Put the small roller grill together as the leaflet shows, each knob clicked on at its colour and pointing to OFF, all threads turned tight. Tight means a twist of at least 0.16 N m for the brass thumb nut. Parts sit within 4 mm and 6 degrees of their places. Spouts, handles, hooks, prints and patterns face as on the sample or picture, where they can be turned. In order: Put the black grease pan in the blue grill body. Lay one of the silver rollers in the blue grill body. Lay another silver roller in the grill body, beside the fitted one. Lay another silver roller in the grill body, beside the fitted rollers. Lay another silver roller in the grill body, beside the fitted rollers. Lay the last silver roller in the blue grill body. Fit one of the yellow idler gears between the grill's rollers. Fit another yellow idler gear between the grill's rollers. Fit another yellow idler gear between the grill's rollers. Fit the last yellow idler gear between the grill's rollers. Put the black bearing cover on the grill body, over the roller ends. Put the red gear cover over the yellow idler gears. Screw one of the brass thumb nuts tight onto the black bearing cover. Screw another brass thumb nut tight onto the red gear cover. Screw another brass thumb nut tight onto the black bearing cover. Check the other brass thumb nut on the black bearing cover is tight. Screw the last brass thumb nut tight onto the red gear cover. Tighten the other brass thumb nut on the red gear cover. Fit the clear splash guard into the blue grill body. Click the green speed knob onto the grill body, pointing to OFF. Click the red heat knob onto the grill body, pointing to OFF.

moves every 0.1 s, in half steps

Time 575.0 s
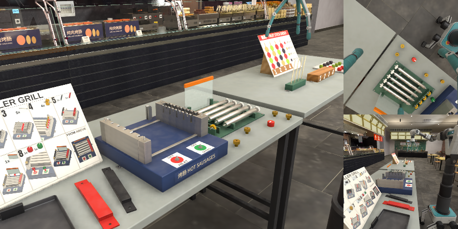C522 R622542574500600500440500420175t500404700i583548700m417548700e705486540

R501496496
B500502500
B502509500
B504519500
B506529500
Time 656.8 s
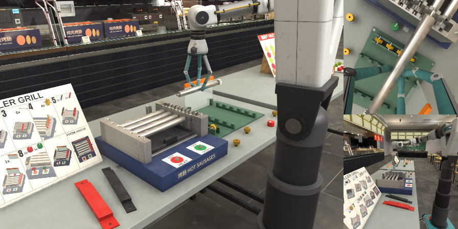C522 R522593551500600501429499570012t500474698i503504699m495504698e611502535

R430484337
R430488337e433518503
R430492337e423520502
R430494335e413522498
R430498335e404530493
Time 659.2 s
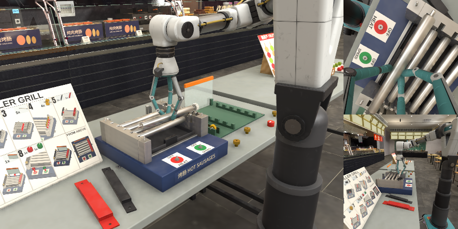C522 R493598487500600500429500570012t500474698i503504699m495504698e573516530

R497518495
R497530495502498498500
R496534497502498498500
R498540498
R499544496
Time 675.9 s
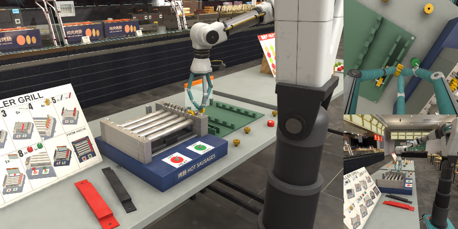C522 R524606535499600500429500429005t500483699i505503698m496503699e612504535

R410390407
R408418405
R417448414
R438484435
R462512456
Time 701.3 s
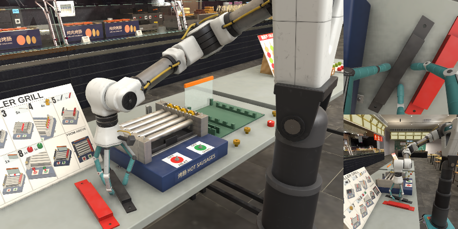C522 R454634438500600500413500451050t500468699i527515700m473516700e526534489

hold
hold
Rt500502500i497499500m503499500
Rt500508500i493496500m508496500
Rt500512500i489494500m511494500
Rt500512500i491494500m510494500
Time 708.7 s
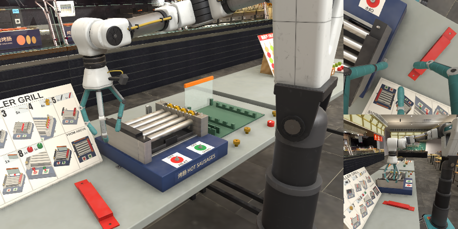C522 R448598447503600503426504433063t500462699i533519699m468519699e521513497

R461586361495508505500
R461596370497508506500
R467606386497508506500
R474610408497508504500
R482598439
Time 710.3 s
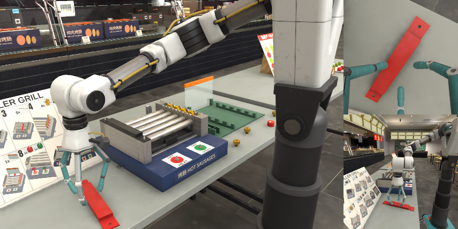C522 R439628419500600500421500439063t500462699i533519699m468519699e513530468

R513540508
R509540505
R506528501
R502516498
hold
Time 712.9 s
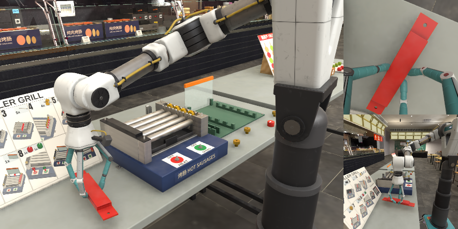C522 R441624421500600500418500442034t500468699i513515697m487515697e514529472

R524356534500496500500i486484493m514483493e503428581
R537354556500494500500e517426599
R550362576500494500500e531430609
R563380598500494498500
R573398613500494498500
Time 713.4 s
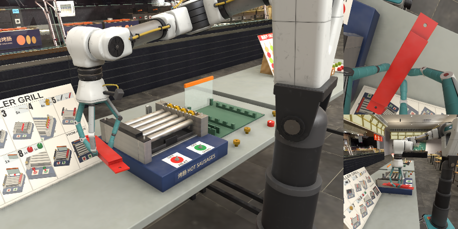C522 R449598434499600500420499440034t500468699i512515697m487515697e518516491

R580420624500492498500
R585438631500492498500
R588456635500492498500e604464613
R590470638500492498500i487483493m513483493
R590480640
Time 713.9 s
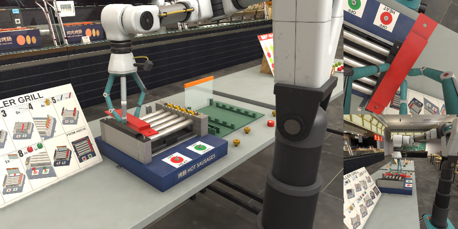C522 R465588460499600500424499435034t500468699i512515696m487515697e536509514

R590488640500492498500
R590494640
R592498642502492500500
R592500640e633482559
R592504640502492500500e634476551
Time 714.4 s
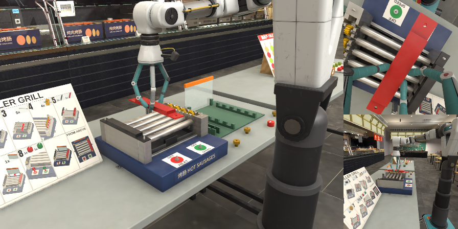C522 R483588488499600500427499432034t500468699i512515696m487515697e562506530

R592506640500494498500
R590510640500494498500m512482494
R585518633
R576526620502496498500
R558532589502496498500i486485494m515485493
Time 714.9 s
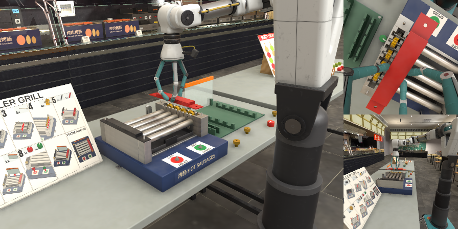C522 R499592515500600499429500430034t500468699i512515696m487514697e586503536

R538534558
R521526527
hold
hold
hold
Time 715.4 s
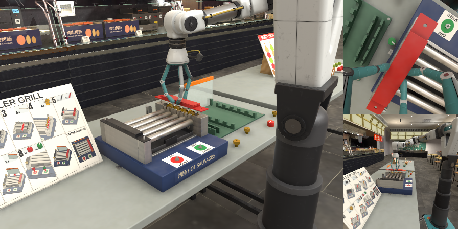C522 R503596520500600500430500429034t500468699i512515697m488515697e591504536

R500498498
hold
R500498498
R500504498502500498500
R500512500505502495500
R500518498
R500522498505500497500
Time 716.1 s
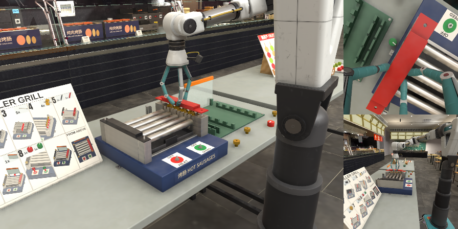C522 R503598521502600501429503429034t500468699i512515697m488515697e590505536

R501522496
R500520498
R500514498
hold
hold
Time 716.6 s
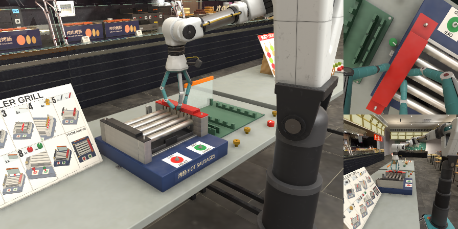C522 R503602521503600503430504429034t500468699i512515697m488515697e589507535

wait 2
R501498496t500513497i493492497m507492497
Rt500501500i500500501m500500501
Rt500499500i501500500m499500500
Rt500498500i502500500m498500500
Rt500498500i502500500m498500500
Rt500498500i503501500m497501500
Rt500492500i515505501m485505501
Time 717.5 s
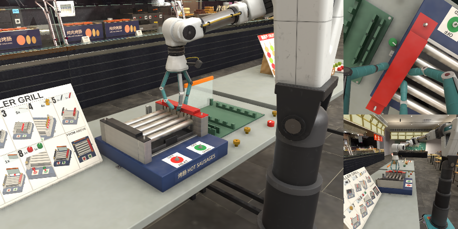C522 R503602521503600503430504429041t500464699i515517697m484517697e589507535

Ri516504502m484504502
Rt500496500i514502502m487502502
Rt500502500m493500501
Rt500504501i503499501
hold
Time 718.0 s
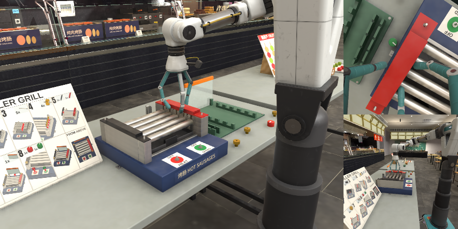C522 R503602521503600503430504429063t500461700i532519699m468520699e589507535

Rt500502500i501500500
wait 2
R502472498t500506500i495497500m504497500
R508446501t500511500i490494500m509494500e515472506
R530432514500496500500t500512500i490494500m509494500e543464508
R559436528500492500500t500501500i500499500m504497500e572460508
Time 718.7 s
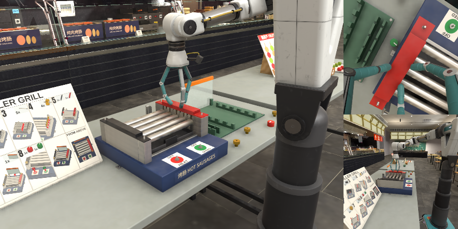C522 R504596521503600503430504429044t500472699i524515699m475515699e591504536

R596456548500486500500t500508498i490493497m510494498e611466503
R626478564500482500500t500502500i498499500m501499500e640472495
R647498575498480500500t500504501i497498501m503498501e654476485
R655512578498478500500t500503500i496498500m505497500e655476475
R657522578498474500500t500513496i483490494m518490494e650474466
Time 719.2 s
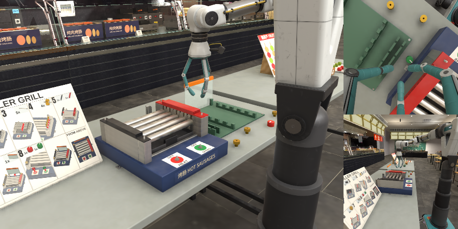C522 R527592534502600502438503421033t500477699i520512699m481511699e615498535

R655528578500472502500t500499500i501500500m499500500
R655534576500472502500t500496502i506503502
R655538578500472500500m489506504
R655540578500472500500
R655540578500470500500
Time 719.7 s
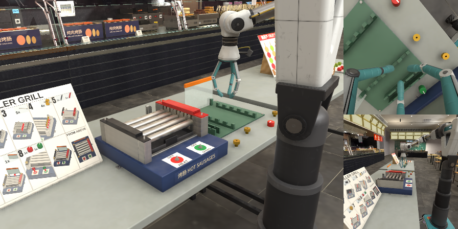C522 R557599549501600501454501411033t500477700i520511699m480511700e640494526

R655542578500470500500
R653542578500470500500
R653546578500472500500
R653548578500472500500
R653550578500474500500
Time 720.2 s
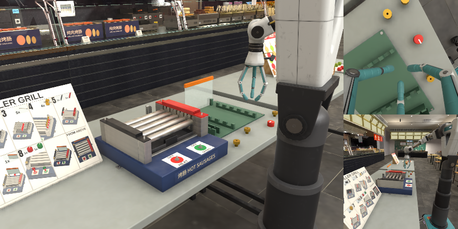C522 R587609565500600500472500404033t500477700i520511699m480511700e652489519

R651554575500476500500e514500488
R642558572500478500500e500506498
R628562566500482500500e489514507
R596558550502486500500
R564552531502490500500
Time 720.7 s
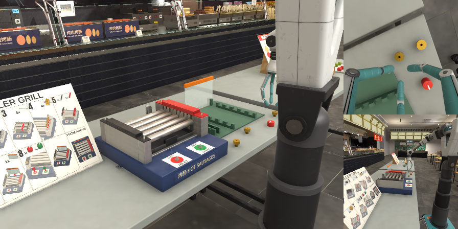C522 R613621579500600499486499401033t500477700i520511699m480511700e653490518

R532536515
hold
hold
hold
hold
hold
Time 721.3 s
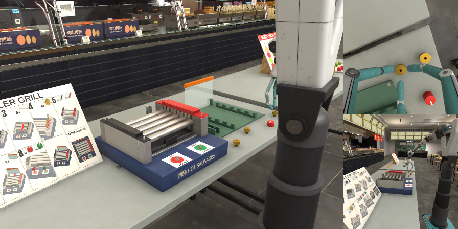C522 R617626581500600500488500401033t500477700i520511699m480511700e652491519

hold
R499496496
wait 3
R499512496
R499526496
R499536496
R501536496
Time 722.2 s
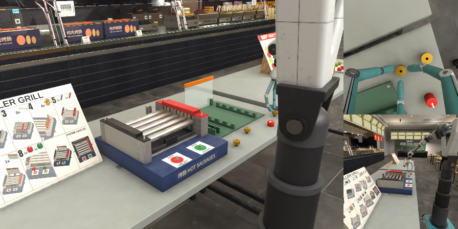C522 R617629581500600500488500401033t500477700i520511699m480511700e650493520

R501526496
hold
hold
hold
hold
Rt500504500i497499500m503499500
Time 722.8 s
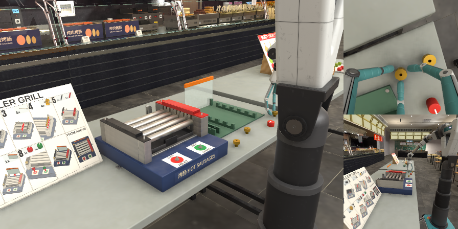C522 R617633581500600500488500401033t500477700i520511699m480511700e648494522

Rt500506500i496498500m505498500
Rt500506500i496498500
Rt500505500i496498500m505497500
Rt500503499i497498499m502498499
Rt500507497i492495497m507495497
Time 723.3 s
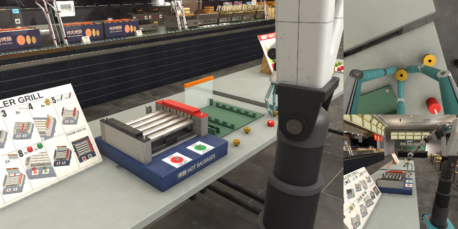C522 R617633581500600500488500401023t500483700i516510700m485509700e648494522

Rt500508497i490494496m509494496
Rm510495496
hold
hold
R501476496t500508498i490494497m510494497
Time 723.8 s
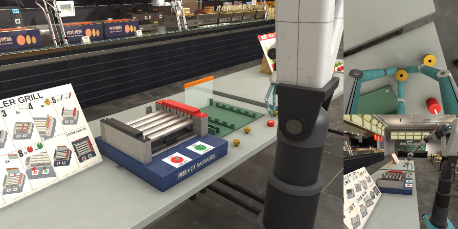C522 R617633581500600500488500401021t500484699i515509699m486509699e648494522

R497456494
R480432485500494500500i489494496
R457418474500488500500t500508497m511493496
R421414459500480500500t500509497i487493496m512493496
R393416443500476500500t500510497i487493495m513492495
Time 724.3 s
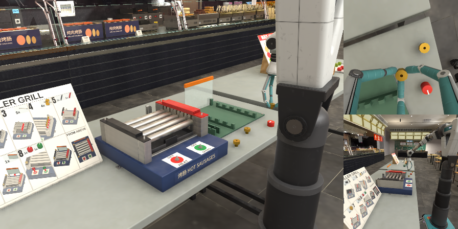C522 R610620577500600500495500400020t500485699i515509699m485509699e653490518

R370424434500470500500
R358430428500466500500
R353438425500464500500m514492495
R351444425500462500500
R351448423500460500500
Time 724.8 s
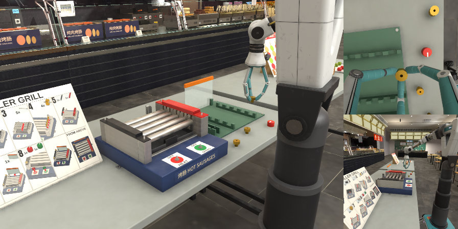C522 R582608564500600500518500402020t500485699i515509699m485509699e651490520

R351450423500458500500
R349452423500456500500e434522541
R349454423500454500500e421520544
R349456423500454500500e411518544
R349458423498454500500e399518545
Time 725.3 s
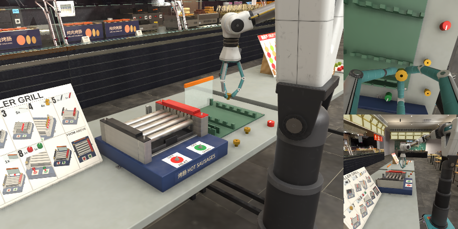C522 R553600550500600500546500411020t500485699i515509699m485509699e638494527

R349458421498452500500e393518542
R349458423500452502500e384514538
R349460423500452502500
R347460422500452502500
R347462420500452500500
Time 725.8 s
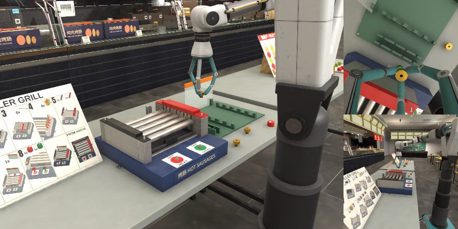C522 R523592535500600499572500430020t500485699i515509699m485509699e615497535

R347464420500452500500
R347466420500452500500
R347466420500452502500e349500497
R347468420500454502500
R347470420500454502500
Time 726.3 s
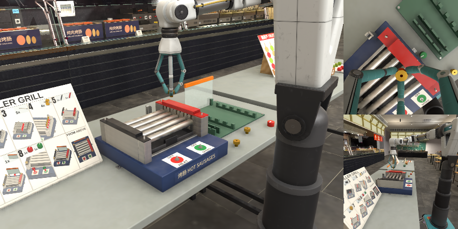C522 R493587521500600499590499457020t500485699i515509699m485509699e585499536

R345472420500456502500
R345476420502458502500
R345480420502460502500
R346488418502462500500e348498433
R346496418500464500500e346502418
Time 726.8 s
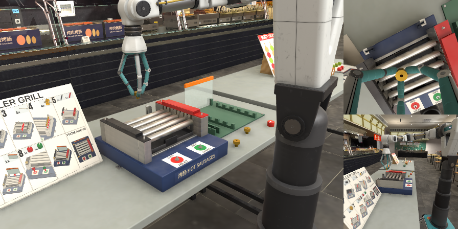C522 R463583506501600499599499483020t500485699i515509699m485509699e555499528

R349506421500466500500e351508407
R363526427500468502500e372518406
R384544436502472502500
R419552455502480502500
R451550473502488502500
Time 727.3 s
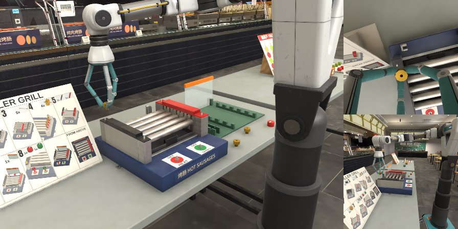C522 R439590494501600499600499502020t500485699i515509699m485509699e529502510

R479536489
Rt500509497m515493494
hold
hold
Ri486494495
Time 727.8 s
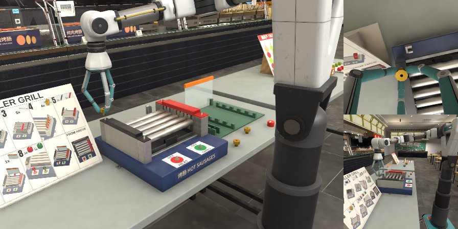C522 R437594493501600499600499504020t500485699i515509699m486509699e527505507

R501496496
hold
Rm513492495
hold
R503496496500498500500
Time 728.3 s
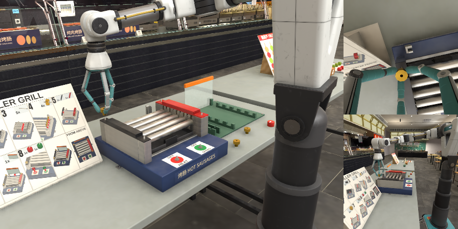C522 R437594493500600499600500504020t500485699i515509699m486509699e527505507

hold
hold
hold
R498506498500482498500
R498514498501466496500
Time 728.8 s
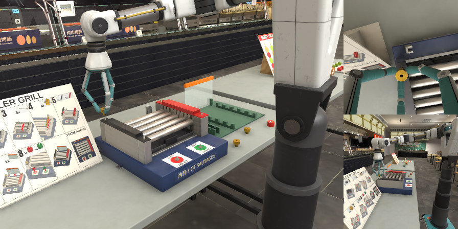C522 R437594493501600499600499508020t500485699i515509699m486509699e527505507

R499520496501466496500
R501522496
hold
hold
R501502496
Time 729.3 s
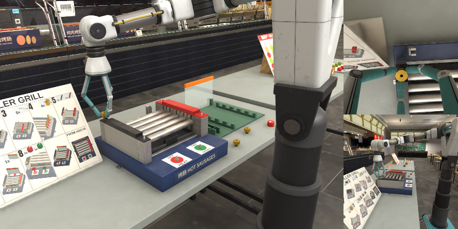C522 R437598493502600500598498521020t500485699i515509699m486509699e526507505

R501500496500498500500
hold
hold
hold
R501498496500514500500i484492494m516492494
R501498496502534500500t500510497i483491494m518491494
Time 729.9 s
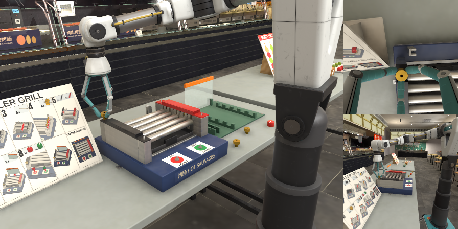C522 R437598493502600499598498520020t500485699i515509699m486509699e526507505

R500498498502574500500i482491493m518491493e500502498
R500498498500614500500t500511497i482492493m517490493
R502498500500642500500
R502498500500658500500i481493493e508512503
R502498500500662500500
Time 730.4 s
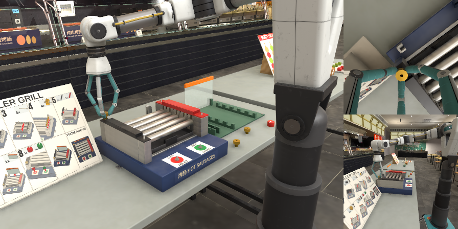C522 R437598494502600498588498452020t500485699i515508699m486509699e526508505

R504498499500666500500e509508507
R504498499500666500500
R504498499500666500500
R505498497500666500500
R505498497500666500500e509514505
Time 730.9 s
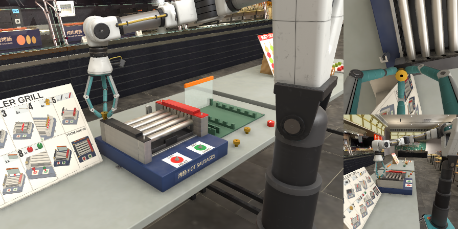C522 R438598494499600498497498400020t500485699i515509699m486509699e529510507

R505498497500666500500
R505498495500666500500
R503498494500668500500
R503498494500668500500e505516497
R503498494500666500500
